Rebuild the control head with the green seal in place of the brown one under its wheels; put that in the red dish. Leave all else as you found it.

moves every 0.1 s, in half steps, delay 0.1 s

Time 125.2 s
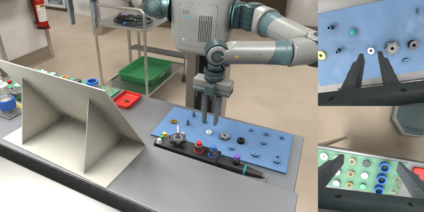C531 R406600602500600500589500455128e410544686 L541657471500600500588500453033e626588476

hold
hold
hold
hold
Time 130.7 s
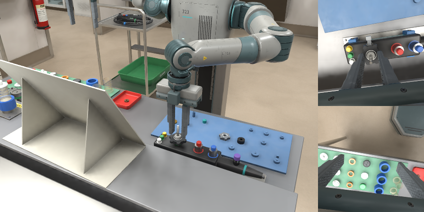C531 R406600602500600500589500455128e410544686 L510641439500600500588500453032e588580474

L533420519e531460503
L563444536500500500522e570474499
L594478550e604494497
L610502558e620508499
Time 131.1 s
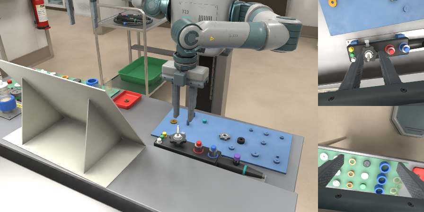C531 R405600602500600500589500455128e410544686 L516628443500600499588500453052e593572474

L617518564e626514505
L618522568
L618530568
L615540565
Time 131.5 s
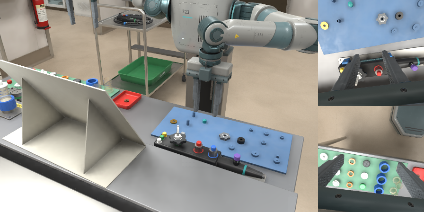C531 R406600602500600500589500455128e410544686 L538632454500600499588500453054e620574475

L601564558
L582588548
L555610532
L533616519e531552508
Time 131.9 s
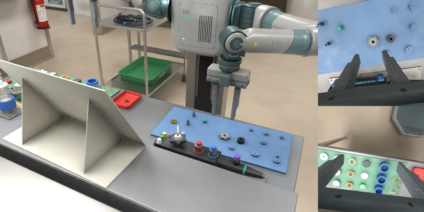C531 R406600602500600500589500455128e410544686 L552643462500600499588500453054e634580478

L516602509
L506576504
L503544503
hold
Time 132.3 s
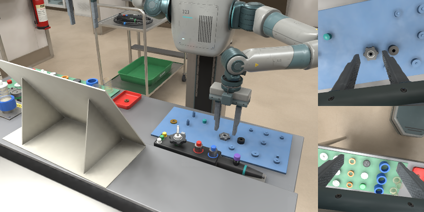C531 R406600602500600500589500455128e410544686 L554659464500600500588500453054e638588480

hold
hold
hold
L502508499
L503518501
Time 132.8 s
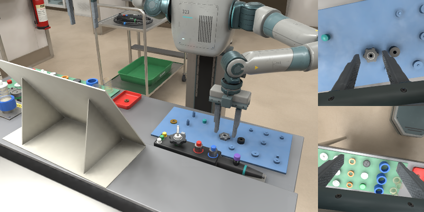C531 R406600602500600500589500455128e410544686 L554661464500600500588500453054e638589480

L503524501
L501522502
hold
L501506502
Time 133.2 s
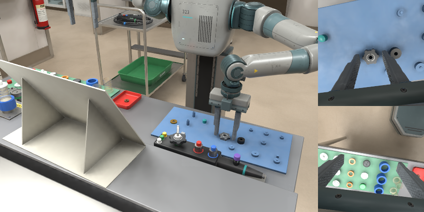C531 R406600602500600500589500455128e410544686 L555664464500600500588500453054e638591480

hold
L503498501501500502460
L503498501501500502460
L503498501500500500460
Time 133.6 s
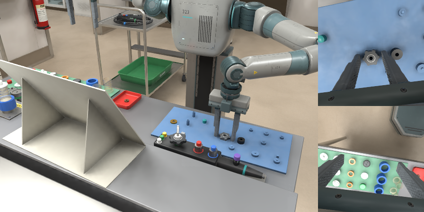C531 R406600602500600500589500455128e410544686 L554665464500600500588500453041e638591480

hold
hold
hold
L502476499
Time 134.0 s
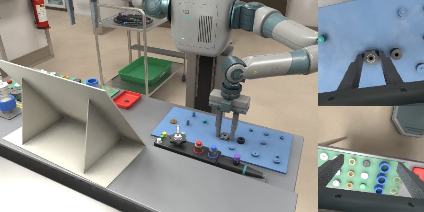C531 R406600602500600500589500455128e410544686 L554665464500600500588500453041e638591480

L502452499
L500416500
L498392501e497448499
L487378494e485440495
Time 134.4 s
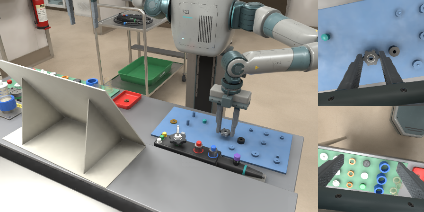C531 R406600602500600500589500455128e410544686 L554658463500600500588500453041e638588480

L471380485
L446396471
L422416459
L405440447
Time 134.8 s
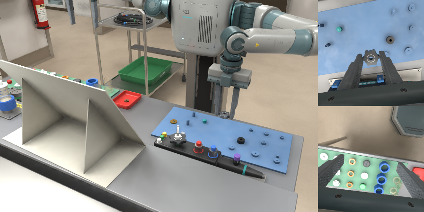C531 R406600602500600500589500455128e410544686 L548637460500600500588500453041e629577477

L394460442
L391470439e376480483
L389476440e374480490
L391478439e370482496
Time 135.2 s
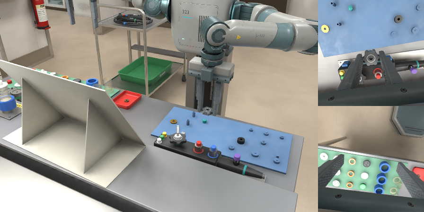C531 R406600602500600500589500455128e410544686 L530629450500600501588500453041e607573474

L396484441496500501500e375488503
L415502451
L441524465
L471534481
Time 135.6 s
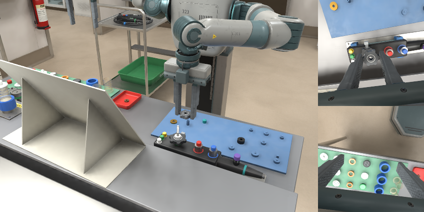C531 R405600602500600500589500455128e410544686 L514627442500600501588500453041e591571474

L490532491
L499526498
L503520501
hold
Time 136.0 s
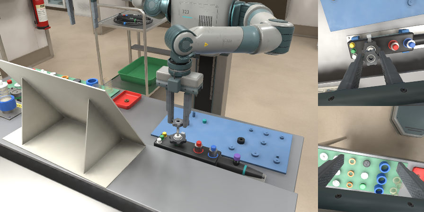C531 R406600602500600500589500455128e410544686 L510633439500600500588500453041e587574475

L503506501
hold
hold
hold
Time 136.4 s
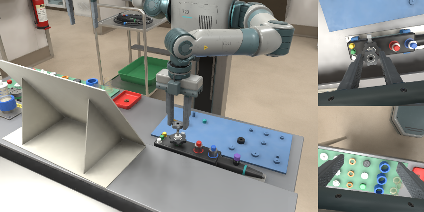C531 R406600602500600500589500455128e410544686 L510635439500600500588500453041e587576474

L503512501
L503526501
L503538501
L503540501
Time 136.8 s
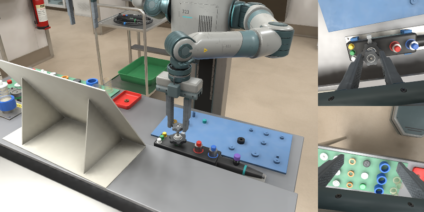C531 R406600602500600500589500455128e410544686 L510638439500600500588500453041e587578474

L504532500
L504524500500500500514
L503512501
hold
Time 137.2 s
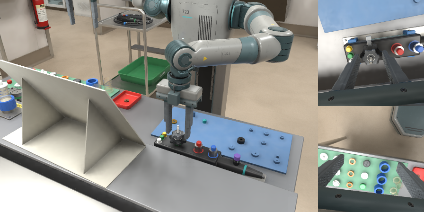C531 R406600602500600500589500455128e410544686 L510643439500600500588500453055e588580474

hold
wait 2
L503476501
L503452501e493472503
L503422503e493454505
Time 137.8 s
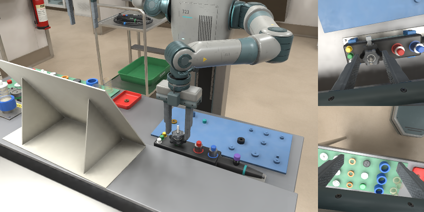C531 R406600602500600500589500455128e410544686 L510642439500600500588500453055e587579474

L502410512
L502428544
L501460581500500500486
L502492611
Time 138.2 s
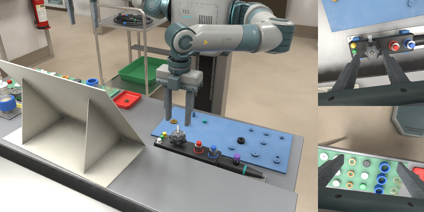C531 R406600602500600500589500455128e410544686 L509630441500600500588500453055e588573475

L501510626e529504497
L501520632e523508498
L501524632e515506499
L501530630
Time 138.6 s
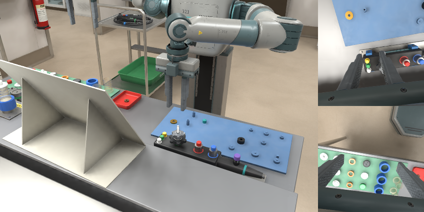C531 R406600602500600500589500455128e410544686 L509630461500600499588499453041e593572474

L499542627
L499566610
L502588589
L501608559
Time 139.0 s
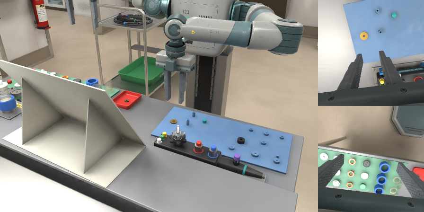C531 R406600602500600500589500455128e410544686 L509637482500600498588499453041e593575474

L502614533
L502598516
L503574507e500544500
L503542503e498524501
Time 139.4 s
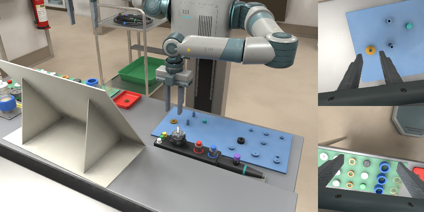C531 R406600602500600500589500455128e410544686 L509655490500600500588499453041e592586473

Le500506500
L503504501
hold
hold
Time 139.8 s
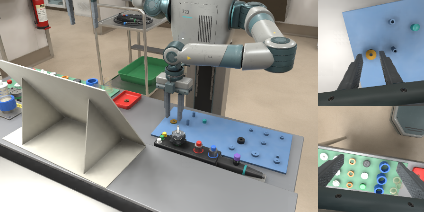C531 R406600602500600500589500455128e410544686 L509661490500600500588500453041e592589473

hold
L503508501
L503518501
L503524501
L503522501
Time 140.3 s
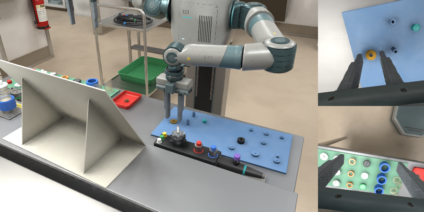C531 R406600602500600500589500455128e410544686 L509662490500600500588500453041e592590473

hold
hold
L503500501
L502500499501500502460
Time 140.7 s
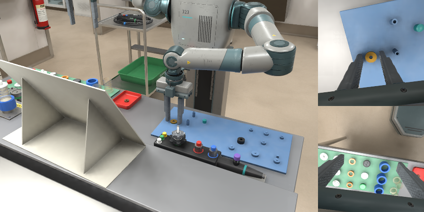C531 R406600602500600500589500455128e410544686 L509665490500600500588500453041e592591473

hold
hold
hold
hold
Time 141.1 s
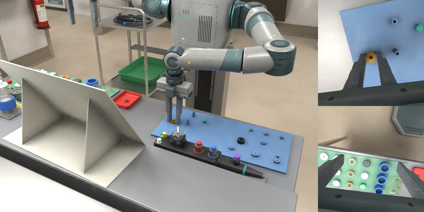C531 R406600602500600500589500455128e410544686 L509665490500600500588500453027e593592473

hold
L503476501
L503452501
L503416501
L504392499
L502378484
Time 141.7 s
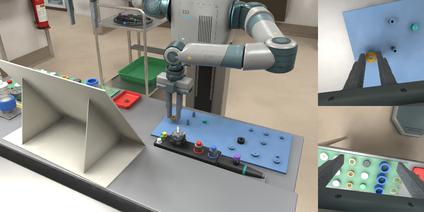C531 R406600602500600500589500455128e410544686 L509659490499600500588501453027e593588473

L502378465
L504396437e506438504
L505416412
L505440391
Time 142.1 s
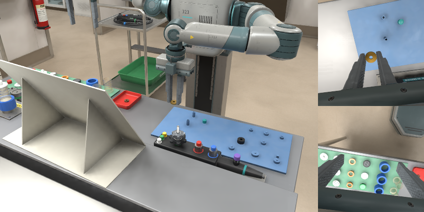C531 R406600602500600500589500455128e410544686 L509637483500600500588501453027e594575474

L505458380
L505470374
L504476372
L506478371
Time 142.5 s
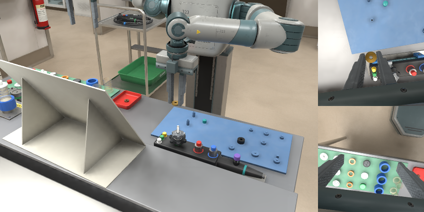C531 R406600602500600500589500455128e410544686 L509630465499600501588501453027e594573474

L507484378
L507504401e465498503
L505524430
L505534462
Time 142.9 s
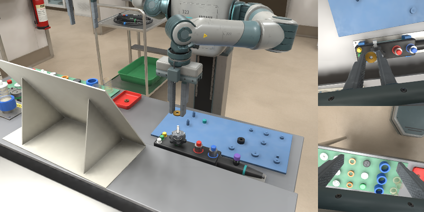C531 R406600602500600500589500455128e410544686 L509627444499600502588501453027e588572475

L502532484
L503526497
L503520501
L503512501
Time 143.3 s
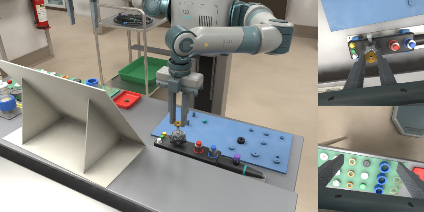C531 R406600602500600500589500455128e410544686 L510633439500600500588500453027e587575474

hold
hold
hold
hold
L503514501
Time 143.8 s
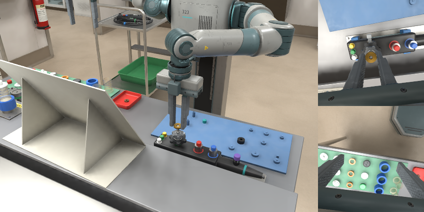C531 R406600602500600500589500455128e410544686 L510635439500600500588500453027e587575474

L503530501
L503536501
L503530501500500500513
hold
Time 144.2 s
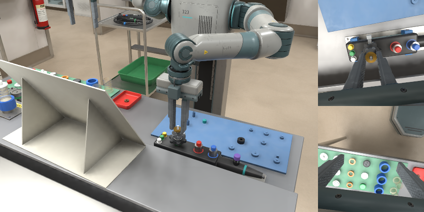C531 R406600602500600500589500455128e410544686 L510639439500600500588500453027e588579474

L503506501
hold
hold
hold
L503474501
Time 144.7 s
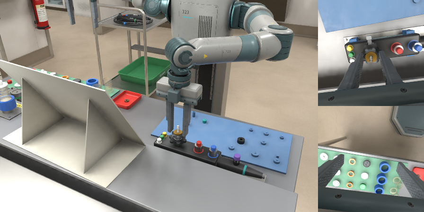C531 R406600602500600500589500455128e410544686 L510641439500600500588500453040e587579474

L505450502
L515424505
L532418511e522456502
L568444521e566468498
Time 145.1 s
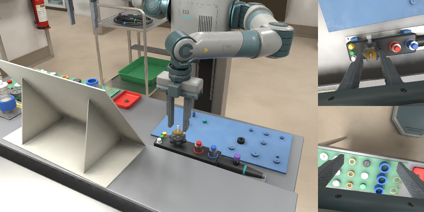C531 R406600602500600500589500455128e410544686 L511633439500600500588500453040e589574474

L602482532
L626512538
L632522542
L632524544
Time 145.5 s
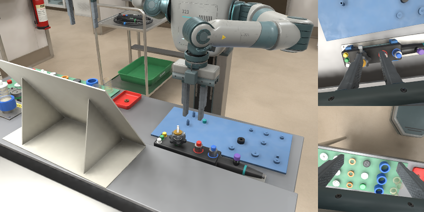C531 R406600602500600500589500455128e410544686 L527629444499600499588500453040e610574474

L631526546
L632528544
L630534542e627522535
L619554538e615528537
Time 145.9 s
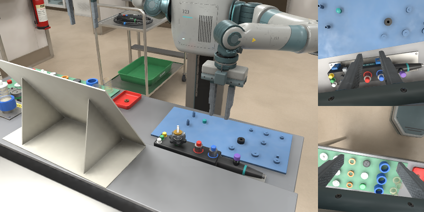C531 R406600602500600500589500455128e410544686 L547633450499600499588500453040e628577477

L605578535e595532536
Re503494497 L576602525
L547612516
L523600510
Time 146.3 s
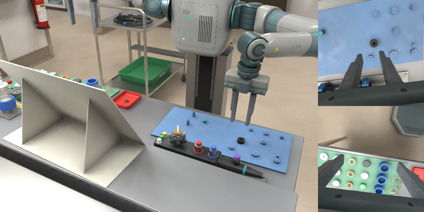C531 R406600602500600500589500455128e410544686 L565645456499600500588500453040e646582483

L511578506
L503544503
hold
hold
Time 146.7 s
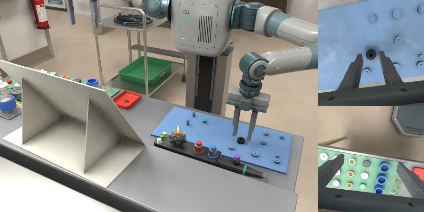C531 R406600602500600500589500455128e410543686 L568660457500600500588500453040e648588484

hold
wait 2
L503508501
L503518501
L503524501
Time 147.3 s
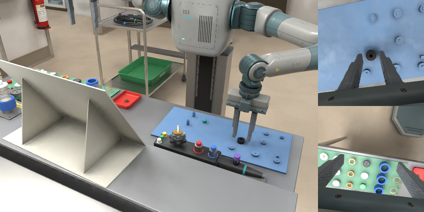C531 R406600602500600500589500455128e410543686 L568661457500600500588500453040e648589484

L502522499
hold
L501506502
hold
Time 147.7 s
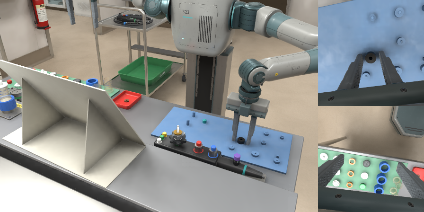C531 R406600602500600500589500455128e410543686 L568665457500600500588500453040e648590484

L501500502497500499460
hold
L503498501
hold
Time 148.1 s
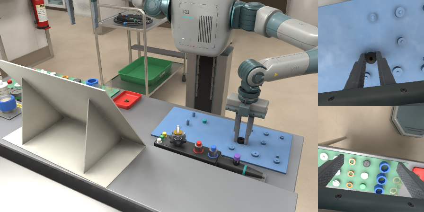C531 R406600602500600500589500455128e410543686 L568665457500600499588500453025e648591484

hold
hold
L501478502501494502500
L501456502501484502500
L500424500500472500500
